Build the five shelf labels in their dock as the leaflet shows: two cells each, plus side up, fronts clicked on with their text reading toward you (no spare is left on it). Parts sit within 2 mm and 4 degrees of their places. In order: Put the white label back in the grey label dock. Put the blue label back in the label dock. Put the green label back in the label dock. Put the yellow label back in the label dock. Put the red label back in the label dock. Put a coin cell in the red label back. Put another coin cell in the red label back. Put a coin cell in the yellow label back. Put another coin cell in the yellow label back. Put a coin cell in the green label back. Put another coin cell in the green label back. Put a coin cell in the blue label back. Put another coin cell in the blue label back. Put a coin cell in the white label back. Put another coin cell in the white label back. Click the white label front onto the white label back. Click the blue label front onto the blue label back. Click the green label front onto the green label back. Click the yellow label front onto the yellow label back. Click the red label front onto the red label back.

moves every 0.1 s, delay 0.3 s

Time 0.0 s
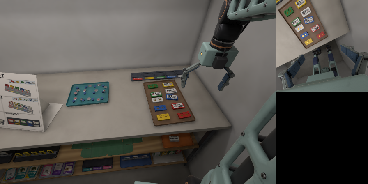C544 R569589354500600500599500489138e545498272

hold
B504498500
B513491500
B525483500
B535476500
B542472500
B544470500
B540473500
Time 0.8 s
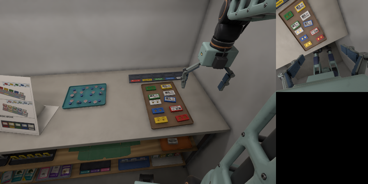C544 R569589354500600500599500489138e543498270

B532478500
B522485500
B509494500
hold
hold
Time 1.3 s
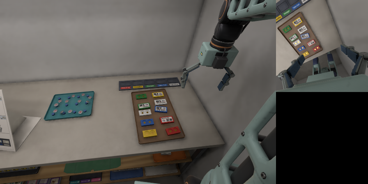C545 R569589354500600500599500489138e543499271

hold
hold
hold
R493506508
R486514518501500500500
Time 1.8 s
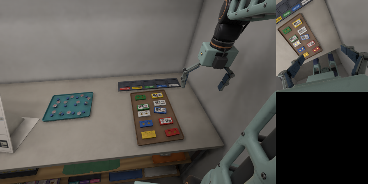C544 R569589354500600500599500489138e545498272

R478522528502499500500
R473525533504498500500
R470527536505497499500
R470528537507496499500
R470528538508496500500
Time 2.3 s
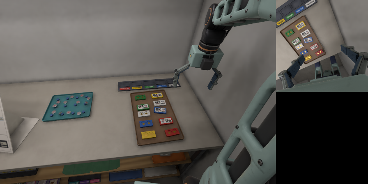C544 R562596363500600502600500490138e546500278

R470528537508496500500
R470528537508496500500
R469528538509495500500
R470528538509495501500
R469528538508496501500
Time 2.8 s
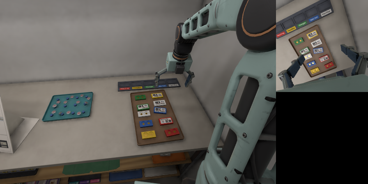C544 R546612383501599513600500497138e546505293

R470528538508496500500
R471529536508496500500
R474533535507496501500
R478536533506497501500
R485535527505498501500
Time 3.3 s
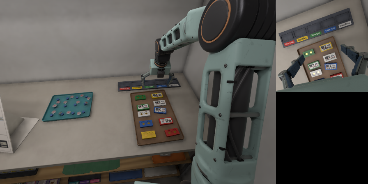C544 R529628404499597526600500505138e543514310

R492531519504498500500
R498520511503499500500
R500512505
hold
R501501501
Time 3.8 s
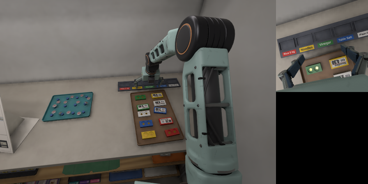C544 R521646418497594533599500510138e538527325

hold
R500500500
hold
hold
hold
R500504501
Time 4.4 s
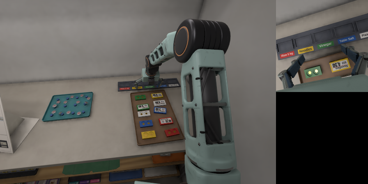C544 R521648419497594534599500510138e538529326

R501508502
R501510502
R500509501500501500500
R500508500
R500506499
R501504497
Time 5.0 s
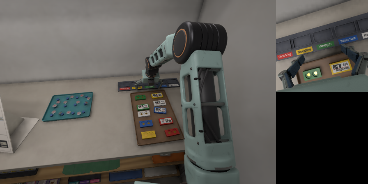C544 R521651419497594534600500510138e537530328

R501501496
R501500494
R501500493
R501501490
R501501489
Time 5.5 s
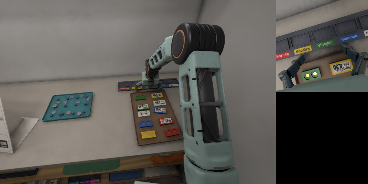C544 R521653418497594534600500509138e537531328

R501501490
R501501490
R501501491
R500501493
hold
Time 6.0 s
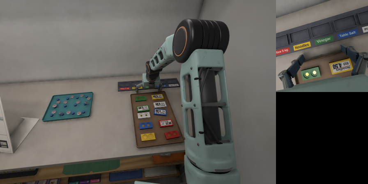C544 R522653414497594535599500510138e537529326

hold
hold
R500492502
R500483508
R500482524
R500490539
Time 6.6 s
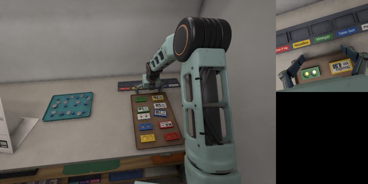C544 R522653412497594535599499510138e537527325

R500497547
R501499549
R501500549
R501501547
R500503538
